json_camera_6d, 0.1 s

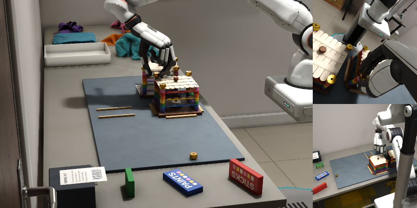R -1 -119 1917, -1 94 35, 100 3 -7, 27, tips 21 42 176, 34 90 178, 9 90 178, -14 59 88, -31 57 80. Base. Camera 711, 0 -93 -36
{"arm": {"position": [-0.001, -0.119, 1.917], "rotation": [0.076, -0.346, 0.935, 0.997, 0.035, -0.068], "gripper": 0.027, "thumb": [0.021, 0.042, 0.176], "index": [0.034, 0.090, 0.178], "middle": [0.009, 0.090, 0.178], "ring": [-0.014, 0.059, 0.088], "little": [-0.031, 0.057, 0.080]}, "base": [0.000, 0.000, 0.000]}

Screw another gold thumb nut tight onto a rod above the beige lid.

{"arm": {"position": [-0.001, -0.118, 1.915], "rotation": [-0.374, -0.333, 0.866, 0.927, -0.130, 0.351], "gripper": 0.025, "thumb": [0.021, 0.043, 0.177], "index": [0.034, 0.090, 0.178], "middle": [0.009, 0.090, 0.178], "ring": [-0.014, 0.059, 0.091], "little": [-0.031, 0.056, 0.082]}, "base": [0.000, 0.000, 0.000]}
